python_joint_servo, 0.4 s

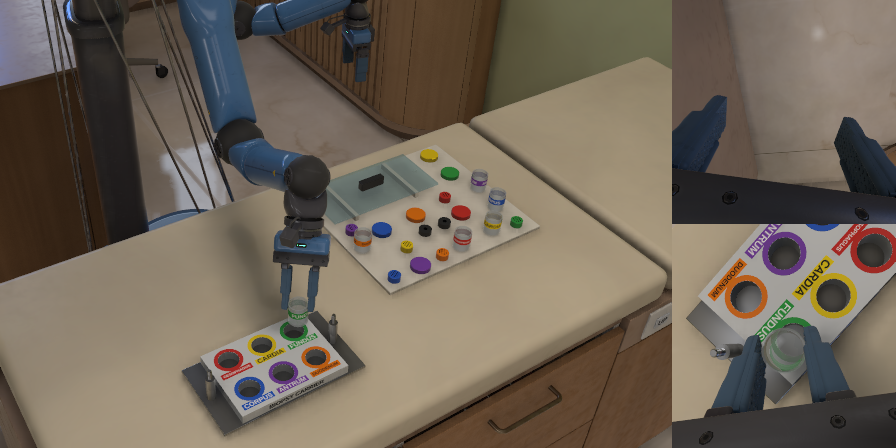R joints 79 26 92 -16 -92 -151, 129 -799 870, -19 -46 -87, -92 38 0, 35. L joints -18 22 93 0 -115 18, 529 67 816, 0 0 -100, 0 100 0, 94. Torso joints 598. Base. Camera -170 -1821 1925, 26 73 -63, 95 -30 4
right.servo_j([1.382, 0.448, 1.598, -0.277, -1.600, -2.630])
right.gripper.move(0.035)
left.servo_j([-0.318, 0.382, 1.623, 0.001, -2.004, 0.319])
left.gripper.move(0.094)
torso.move(0.598)
base.move(0.000, 0.000, 0.000)

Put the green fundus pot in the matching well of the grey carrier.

right.servo_j([1.402, 0.452, 1.572, -0.271, -1.571, -2.640])
right.gripper.move(0.032)
